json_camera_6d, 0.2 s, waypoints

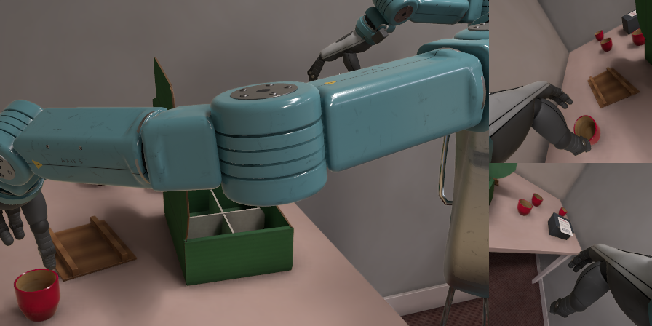R 193 -149 1299, 0 92 40, -88 -19 44, 75, tips 15 1 124, 21 91 126, 4 92 126. L -282 109 806, 9 86 51, 72 30 -63, 76, tips 15 -1 124, 21 -92 126, 4 -92 125. Base. Camera 525, 0 -92 -39
{"right": {"position": [0.193, -0.149, 1.299], "rotation": [-0.475, 0.348, -0.808, -0.880, -0.190, 0.435], "gripper": 0.075, "thumb": [0.015, 0.001, 0.124], "index": [0.021, 0.091, 0.126], "middle": [0.004, 0.092, 0.126]}, "left": {"position": [-0.282, 0.109, 0.806], "rotation": [0.688, -0.421, 0.592, 0.721, 0.295, -0.628], "gripper": 0.076, "thumb": [0.015, -0.001, 0.124], "index": [0.021, -0.092, 0.126], "middle": [0.004, -0.092, 0.125]}, "base": [0.000, 0.000, 0.000]}

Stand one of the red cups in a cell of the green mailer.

{"right": {"position": [0.193, -0.148, 1.299], "rotation": [-0.474, 0.348, -0.809, -0.880, -0.189, 0.435], "gripper": 0.075, "thumb": [0.015, 0.001, 0.124], "index": [0.021, 0.092, 0.126], "middle": [0.004, 0.092, 0.126]}, "left": {"position": [-0.282, 0.117, 0.810], "rotation": [0.688, -0.420, 0.592, 0.721, 0.295, -0.627], "gripper": 0.076, "thumb": [0.015, -0.001, 0.124], "index": [0.021, -0.092, 0.126], "middle": [0.004, -0.092, 0.125]}, "base": [0.000, 0.000, 0.000]}
